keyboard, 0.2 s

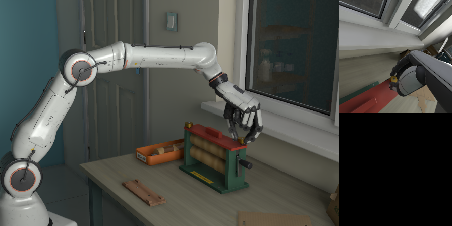R 245 538 1626, 0 100 1, 93 0 -36, 18, tips 21 45 176, 34 84 178, 8 85 177, -14 61 79, -31 59 72. Base. Camera 1485, 0 27 96, 100 -1 0

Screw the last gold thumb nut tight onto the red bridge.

> a1 e1 x14
